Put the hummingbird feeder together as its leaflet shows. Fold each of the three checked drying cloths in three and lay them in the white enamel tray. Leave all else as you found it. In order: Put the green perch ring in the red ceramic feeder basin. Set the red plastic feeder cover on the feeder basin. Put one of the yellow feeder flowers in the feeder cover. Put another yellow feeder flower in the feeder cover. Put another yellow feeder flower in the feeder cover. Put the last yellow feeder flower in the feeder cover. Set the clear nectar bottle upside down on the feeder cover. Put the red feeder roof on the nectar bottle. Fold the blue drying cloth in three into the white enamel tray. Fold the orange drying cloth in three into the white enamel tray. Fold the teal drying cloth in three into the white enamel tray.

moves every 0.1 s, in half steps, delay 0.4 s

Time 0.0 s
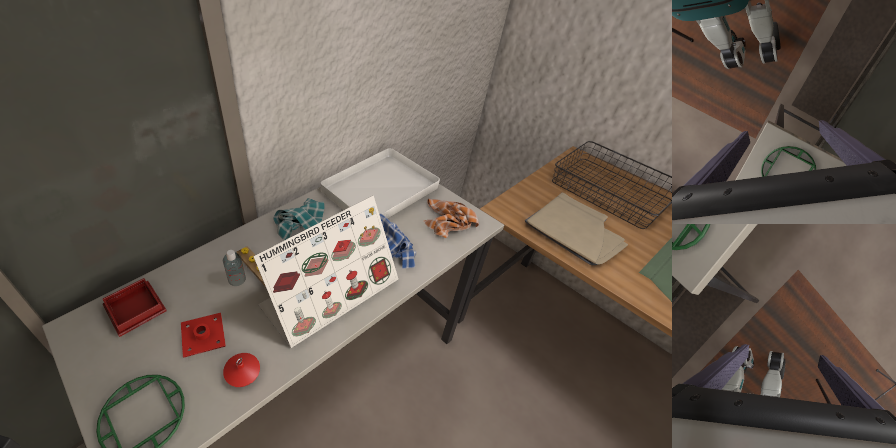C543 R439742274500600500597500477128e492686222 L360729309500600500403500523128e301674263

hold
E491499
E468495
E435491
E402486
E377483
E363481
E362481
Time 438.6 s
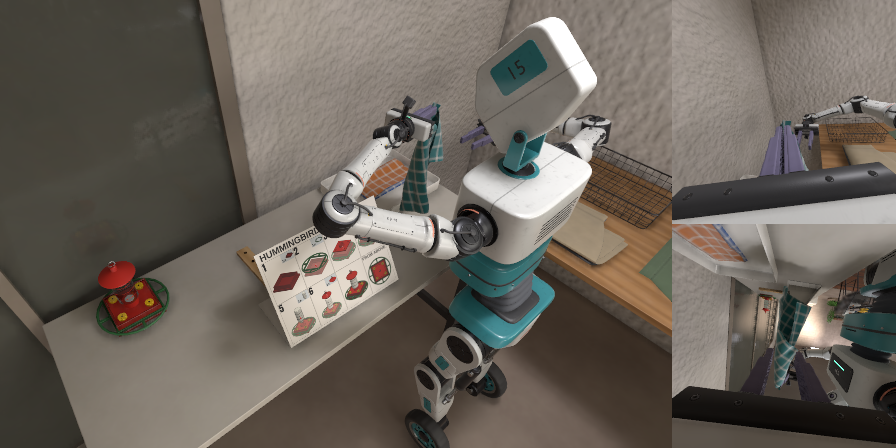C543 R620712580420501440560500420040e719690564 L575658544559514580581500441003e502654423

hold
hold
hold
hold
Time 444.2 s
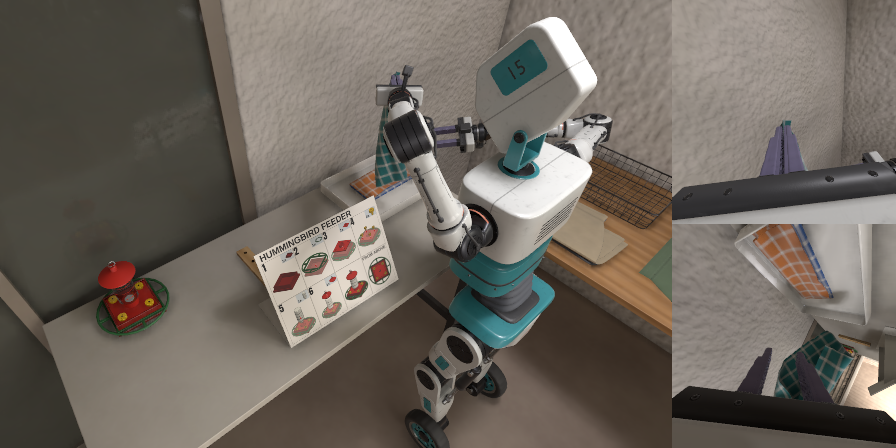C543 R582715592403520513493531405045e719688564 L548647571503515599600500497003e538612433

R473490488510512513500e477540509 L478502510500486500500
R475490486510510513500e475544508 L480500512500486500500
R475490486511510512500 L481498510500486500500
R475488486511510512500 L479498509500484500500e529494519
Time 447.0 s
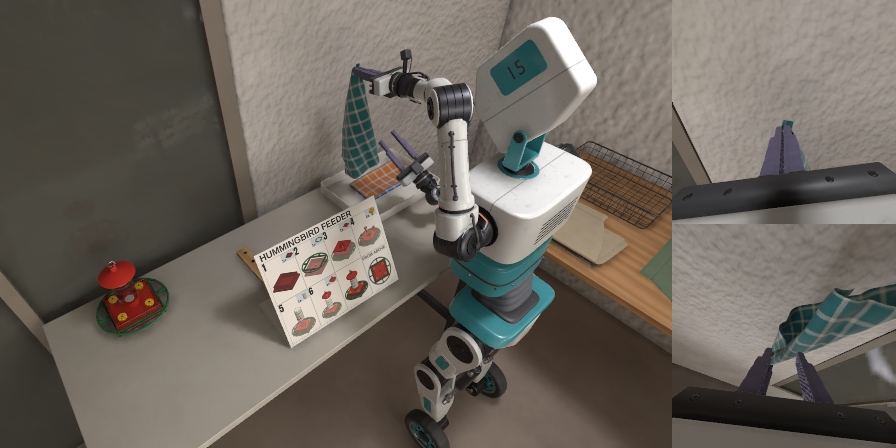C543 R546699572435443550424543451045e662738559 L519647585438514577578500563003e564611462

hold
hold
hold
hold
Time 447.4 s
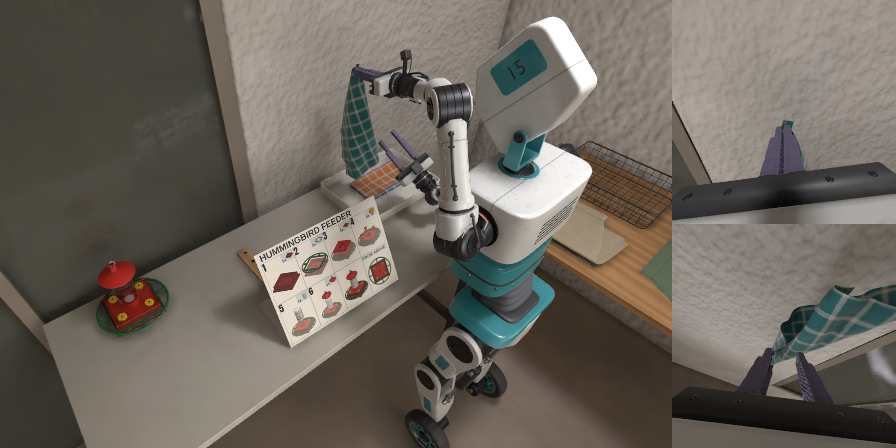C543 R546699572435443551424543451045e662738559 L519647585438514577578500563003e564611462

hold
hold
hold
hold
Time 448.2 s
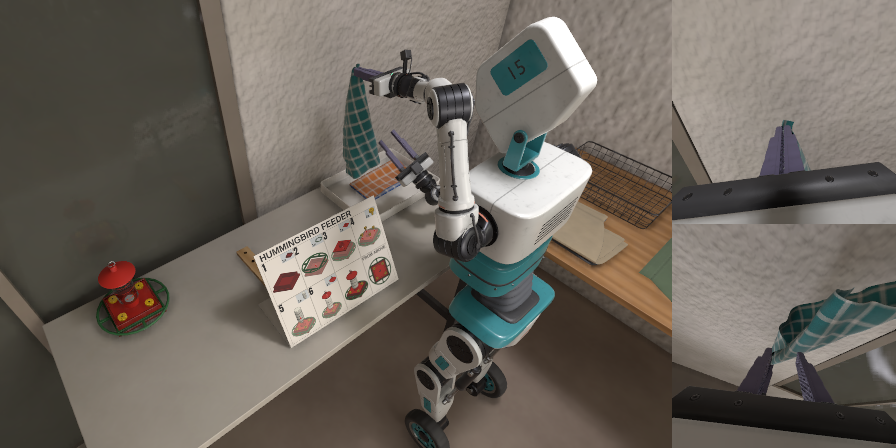C543 R546699572435443551424543451045e662738559 L519647585438514577578500563003e564611462

hold
hold
hold
hold
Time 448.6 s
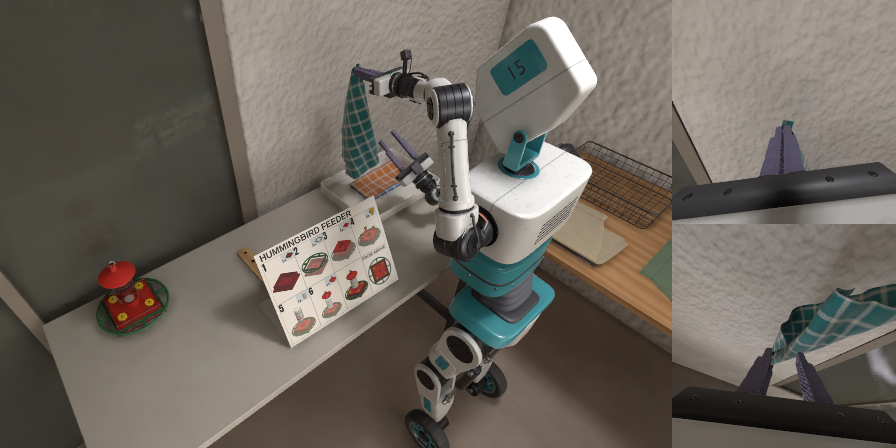C543 R546699572435443551424543451045e662738559 L519647585438514577578500563003e564611462

hold
R500498503500504500489
R501496508497508500500
R500492516497512500500
R500490518496516502500
R500490518494516500500
R500490518494516500500
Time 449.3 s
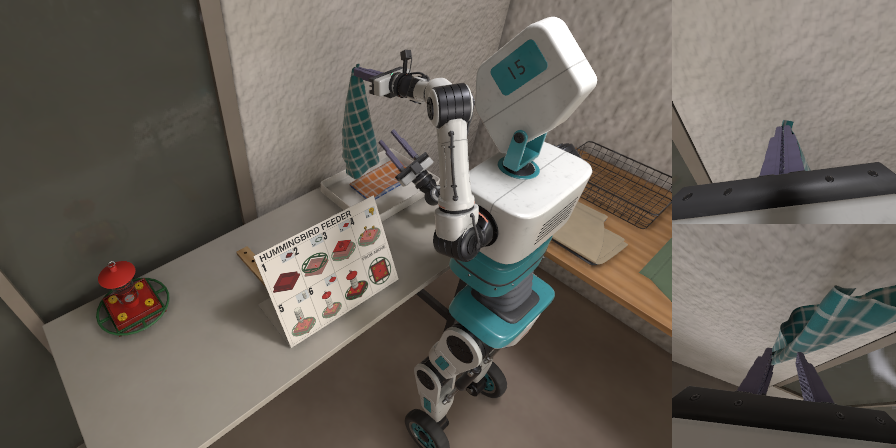C543 R546699573436443552423543453045e661738558 L519647585438514577578500563003e564611462

R502490520494518500500
R500490518494518500500
R496490517494516500500
R488490514496514502500
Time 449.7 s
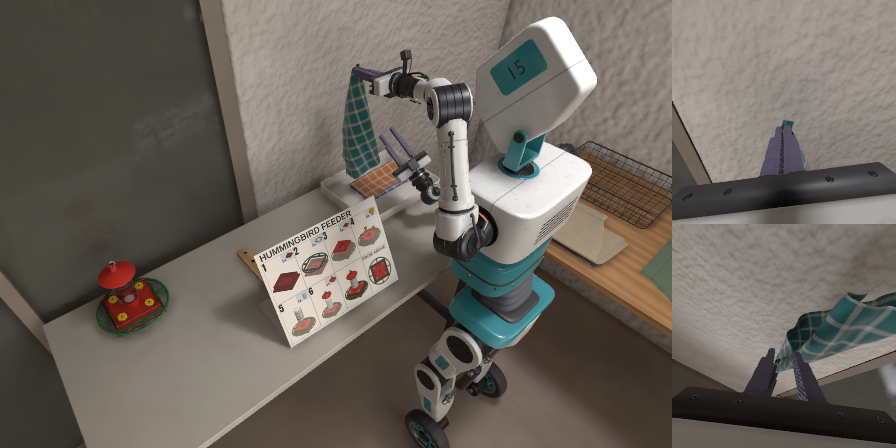C543 R546697577443445561418541460034e657740556 L519647585438514577578500563003e564611462

R487490512497516500500
R485490511496516499500
R485492511494514500500
R486492514494514500500
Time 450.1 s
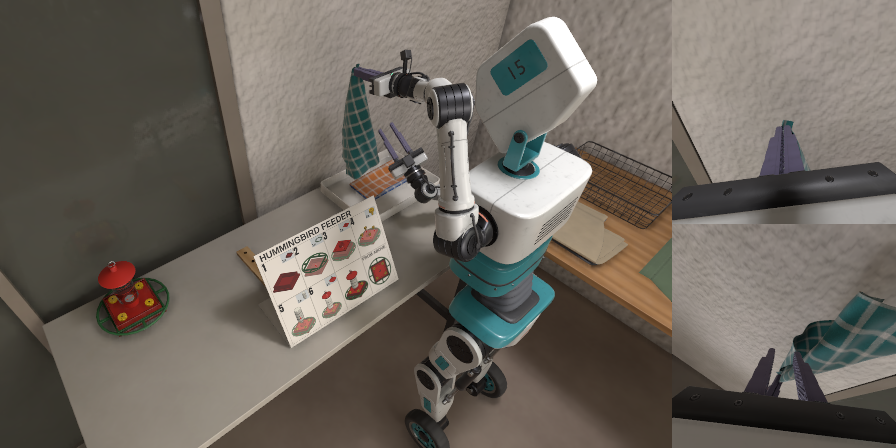C543 R545694581452447569413539469034e651741552 L519647585438514577578500563003e564611462

R486492514494514500500
R484492510496514502500
R484496507497508500500
R481500504
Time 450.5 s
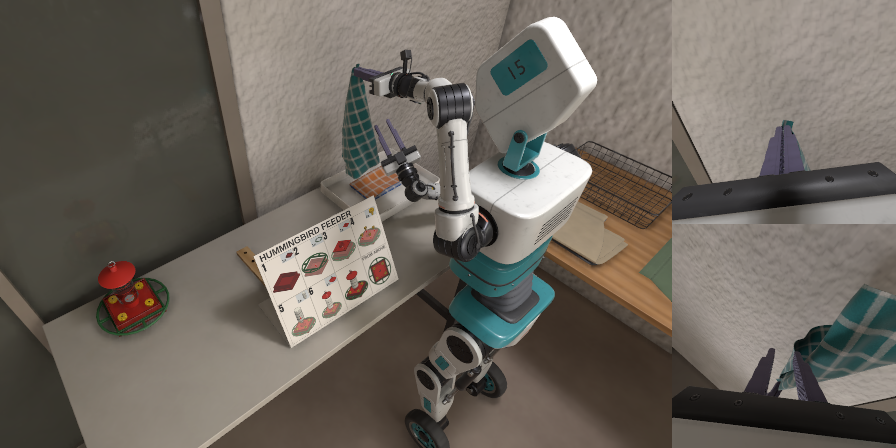C543 R542693583460449576410538478034e642741549 L519647585438514577578500563003e564611462

R479504506
R478504505500500500500
R476502503
R479502503
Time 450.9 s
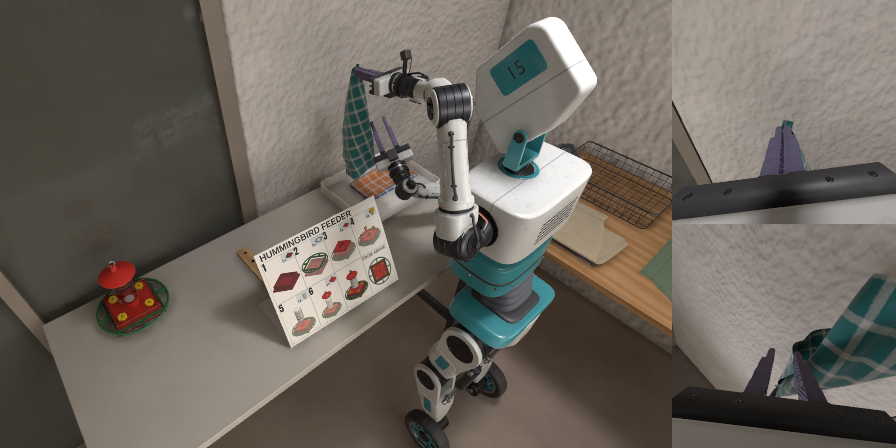C543 R538691586467451580408537485034e634739545 L519647585438514577578500563003e564611462

R482502503
R487502502
R493502502
hold
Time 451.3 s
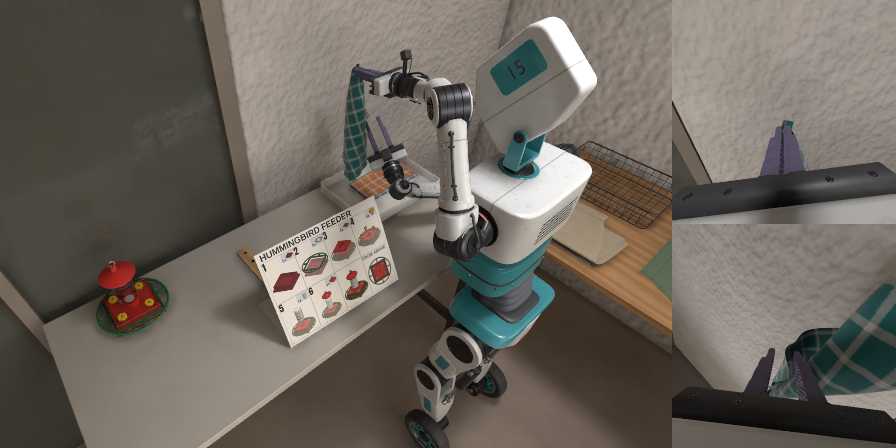C543 R533692586467451580408537485034e630737544 L519647585438514577578500563003e564611462

hold
hold
hold
hold
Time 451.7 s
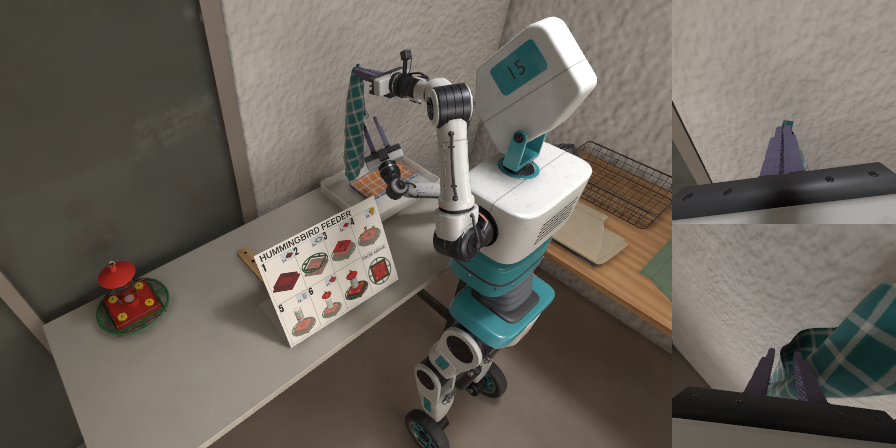C543 R531692587467451580408537485034e627736544 L519647585438514577578500563003e564611462

hold
hold
hold
hold
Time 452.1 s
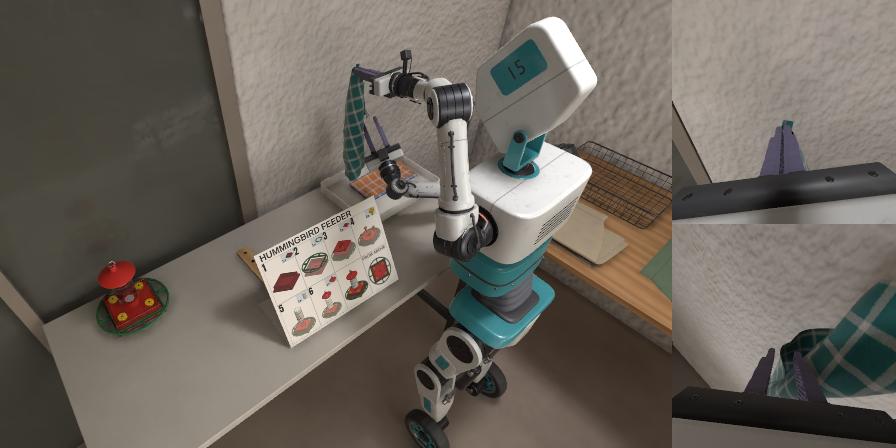C543 R531692587467451580408537485034e627736544 L519647585438514577578500563003e564611462

hold
hold
hold
hold
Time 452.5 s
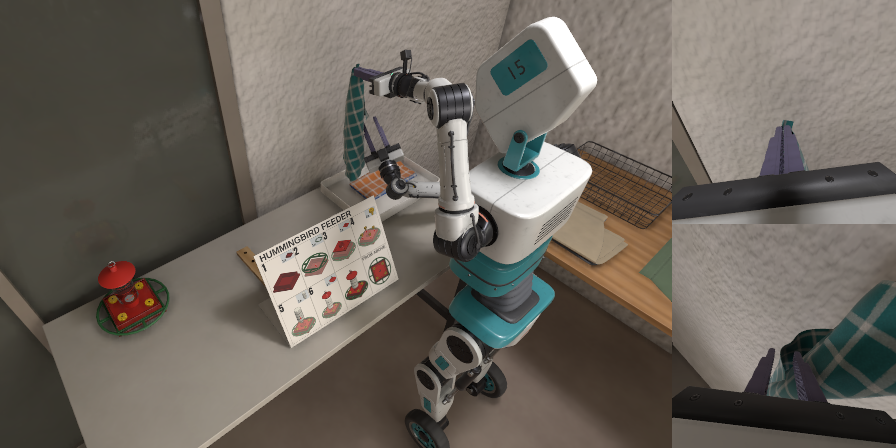C543 R531692587467451580408537485034e627736544 L519647585438514577578500563003e564611462

hold
hold
hold
hold
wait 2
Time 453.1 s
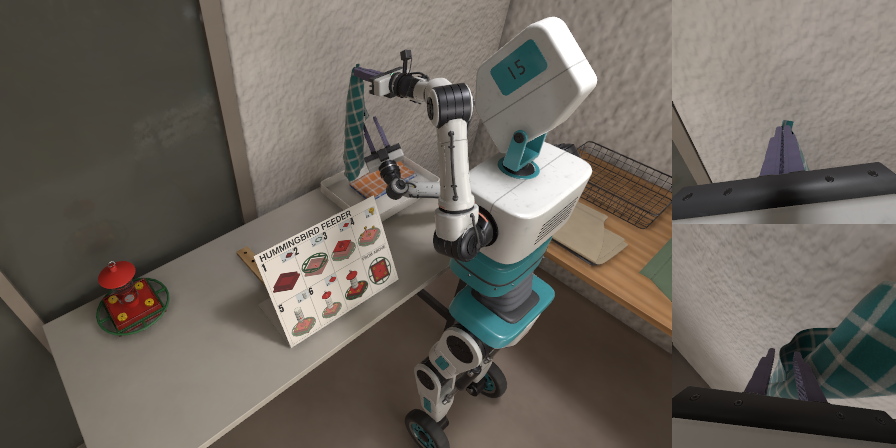C543 R531692587467451580408537485034e627736544 L519647585438514577578500563003e564611462

hold
R499496502
R496492502497500500500
R495490503496502499500
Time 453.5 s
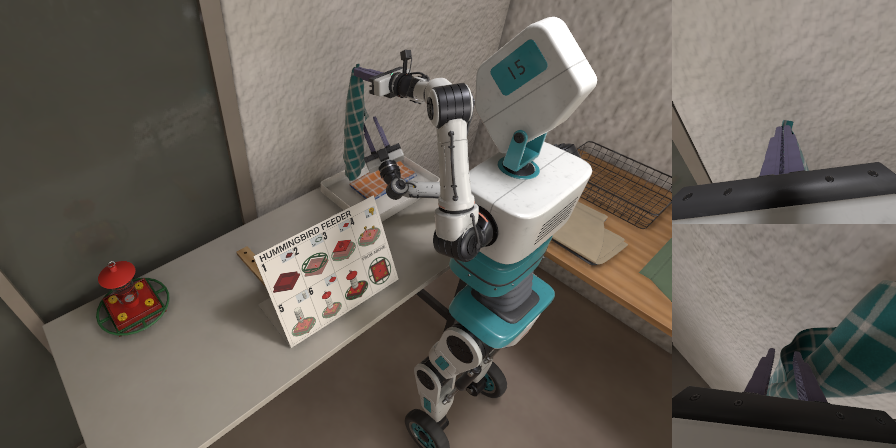C543 R531692587467451580408537485034e627736544 L519647585438514577578500563003e564611462

R493488505496502499500
R492488506496502499500
R492488506496502499500
R492486506496502499500
R492486506496502499500
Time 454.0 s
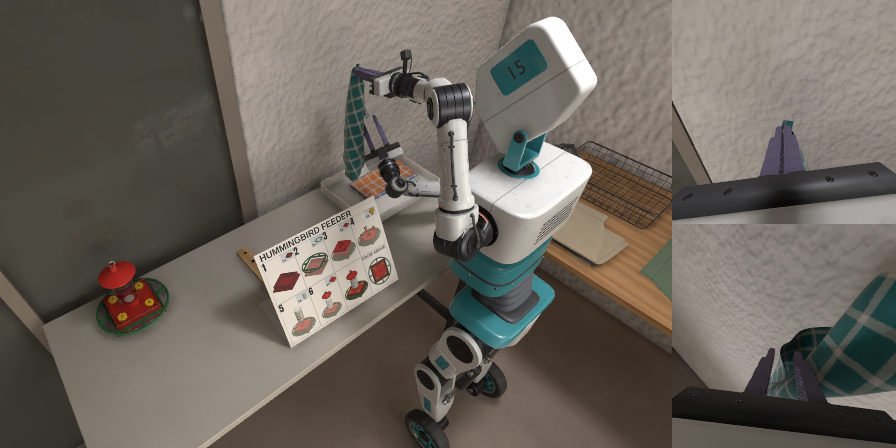C543 R530691587467452581408537485034e626735543 L519647585438514577578500563003e564611462

R493488505496502499500
R492488504496502499500
R495492496493502499500
R499496489491502498500
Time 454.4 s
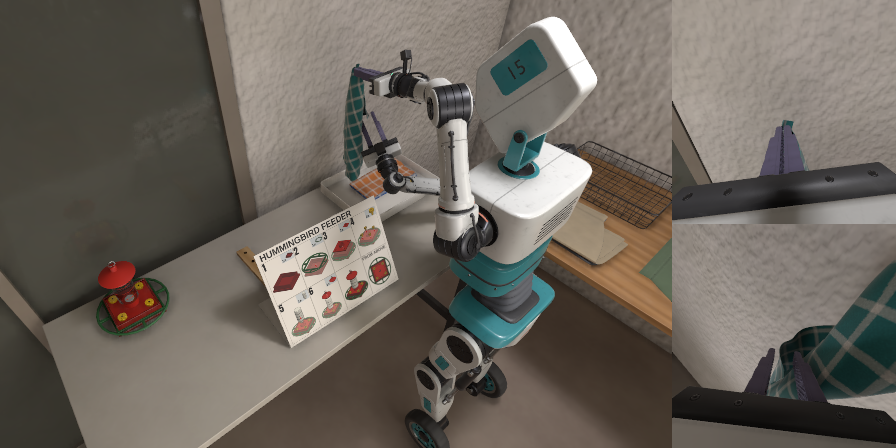C543 R529688589468455583408537485034e623734543 L519647585438514577578500563003e564611462

R500498484491502498500
R502500486493504499500
R502500488493504499500
R501500490
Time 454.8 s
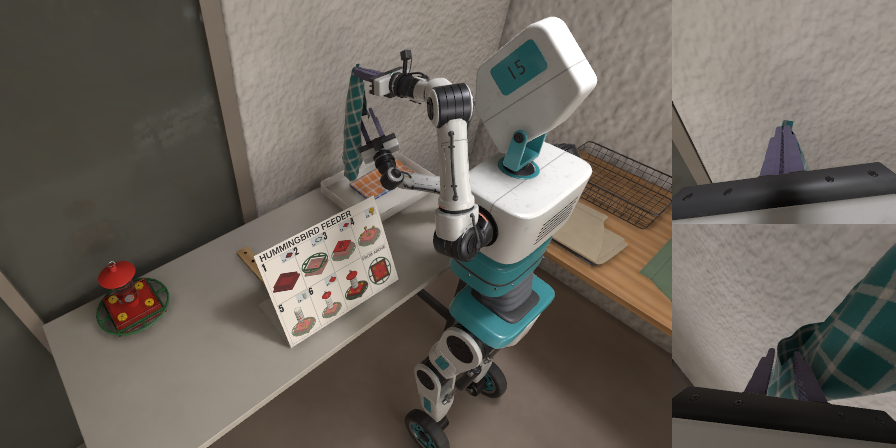C543 R527686589469459586408537485034e620732541 L519647585438514577578500563003e564611462

R502500494497500500500
R501500498
hold
hold
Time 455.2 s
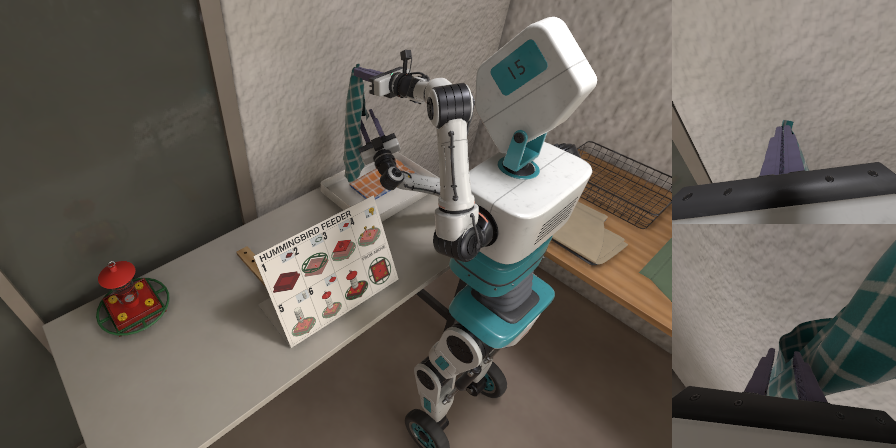C543 R527685586471464589409537485034e618732538 L519647585438514577578500563003e564611462

hold
hold
hold
hold
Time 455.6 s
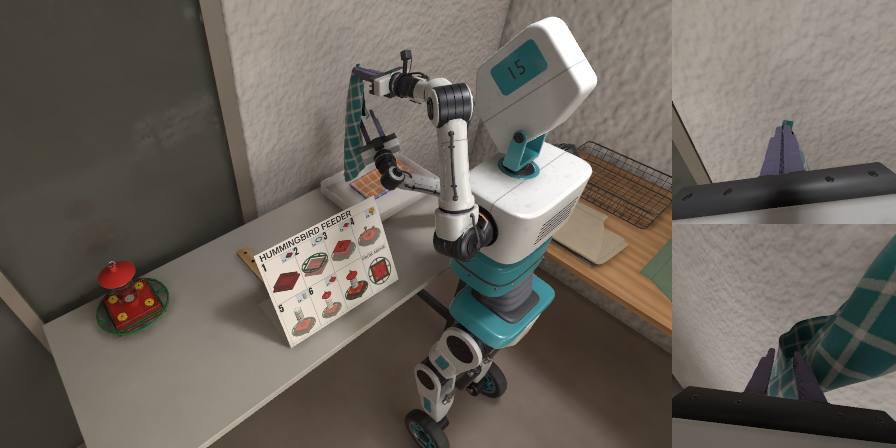C543 R528685586471465589408537484034e618732537 L519647585438514577578500563003e564611462

hold
hold
hold
hold
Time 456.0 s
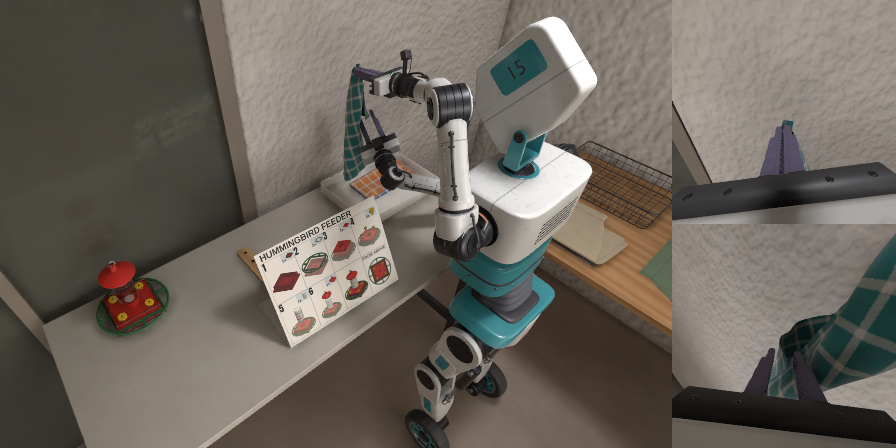C543 R528685586471465589408537484034e618732537 L519647585438514577578500563003e564611462

hold
hold
hold
hold
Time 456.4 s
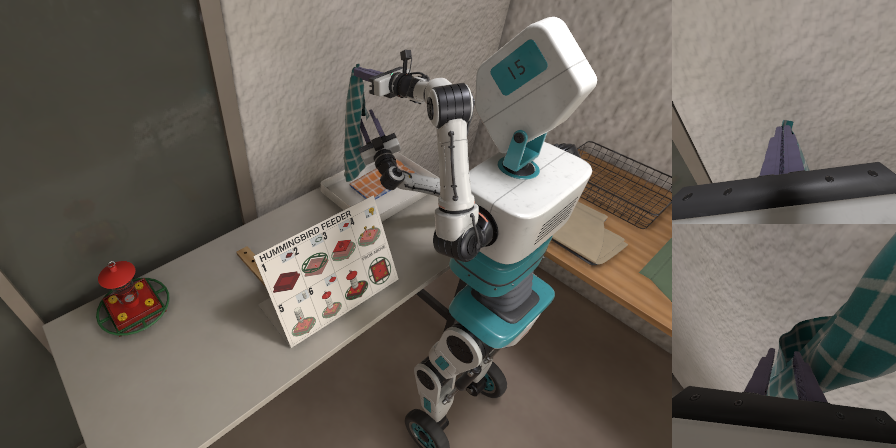C543 R528685586471465589408537484034e618732537 L519647585438514577578500563003e564611462

R500500500500502500466
hold
R498498499500500500500
hold
R500500500
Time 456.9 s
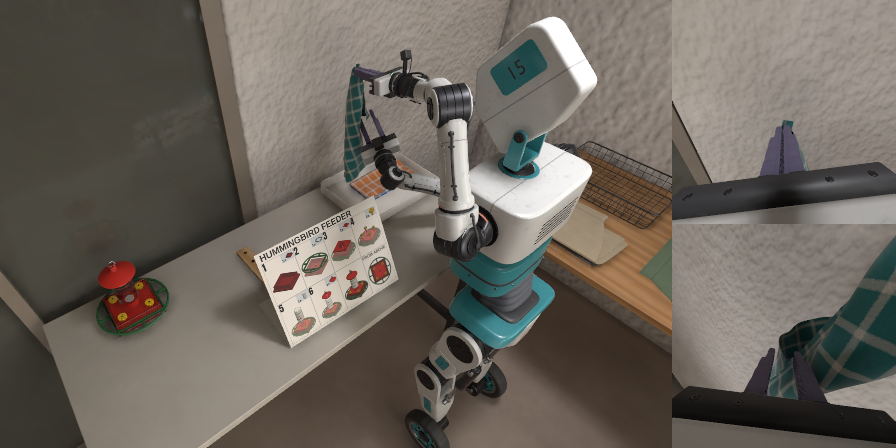C543 R528685586471465589408537484034e618732537 L519647585438514577578500563003e564611462

hold
hold
hold
hold
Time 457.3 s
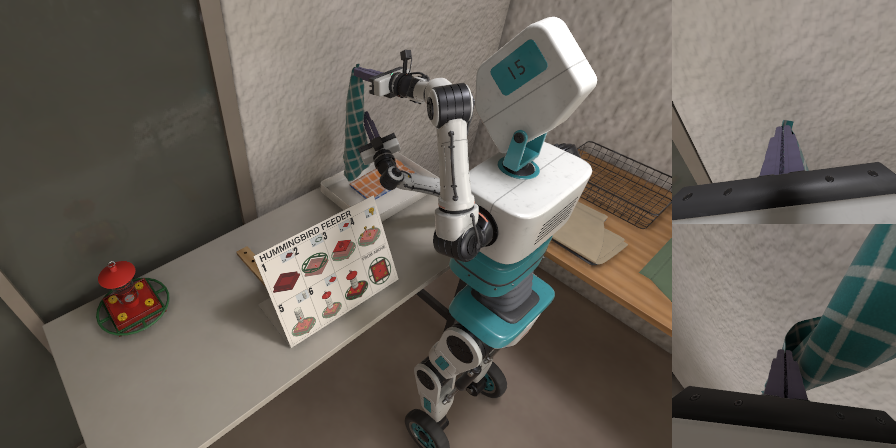C543 R527685586471465589408537485002e617732537 L519647585438514577578500563003e564611462

hold
hold
hold
hold
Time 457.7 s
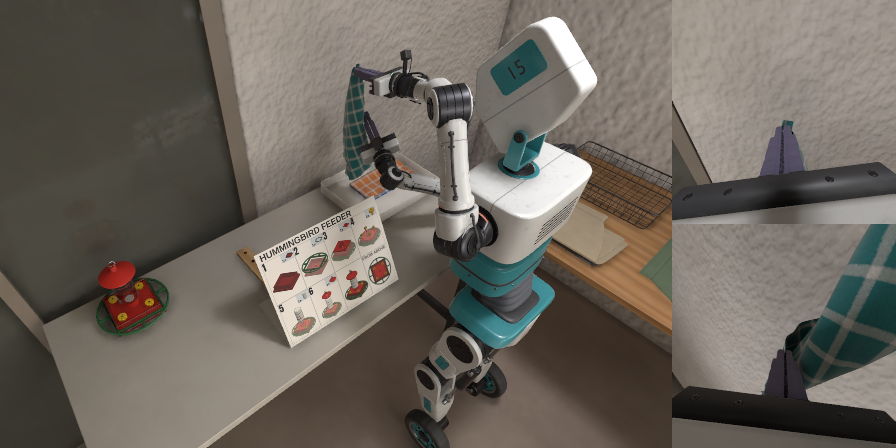C543 R527685586471465589408537485002e618732537 L519647585438514577578500563003e564611462

hold
hold
hold
hold
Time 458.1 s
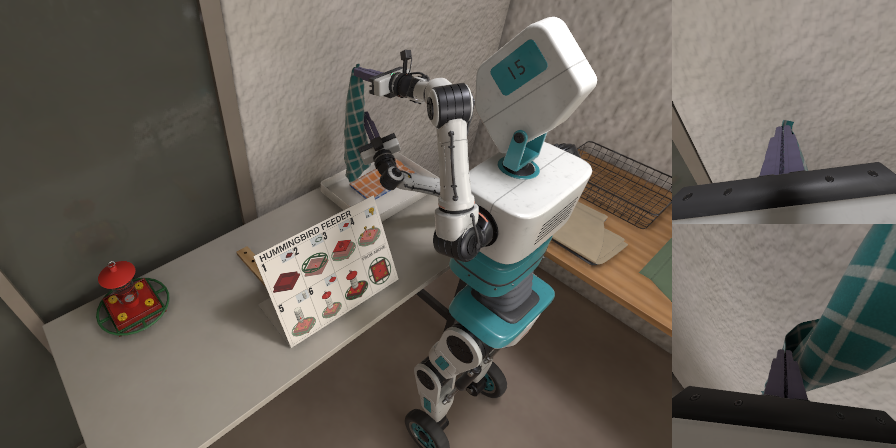C543 R527685586471465589408537485002e618732537 L519647585438514577578500563003e564611462

hold
hold
hold
hold
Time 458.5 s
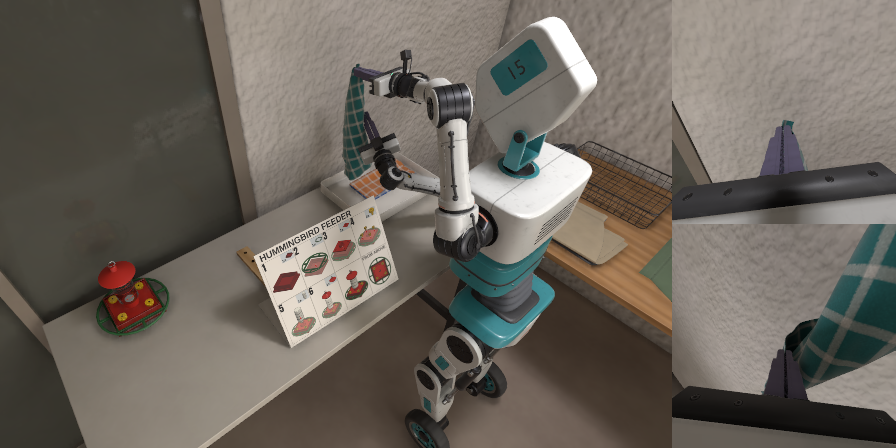C543 R527685586471465589408537485002e618732537 L519647585438514577578500563003e564611462

hold
hold
hold
hold
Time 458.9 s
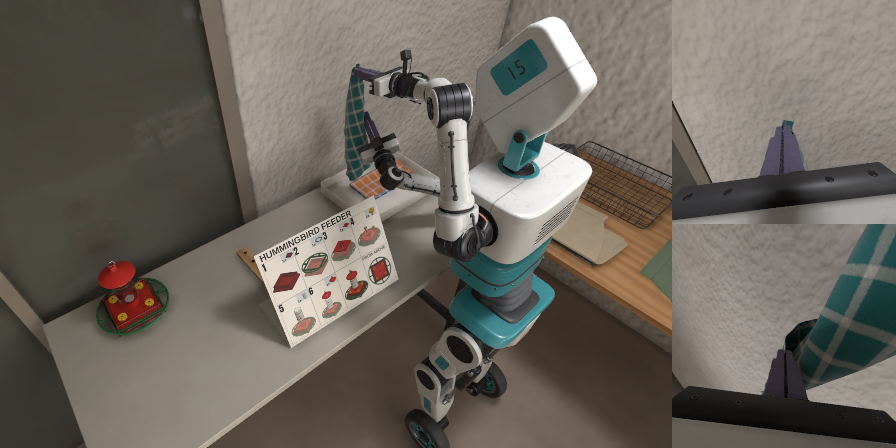C543 R527685586471465589408537485002e618732537 L519647585438514577578500563003e564611462

hold
hold
hold
hold
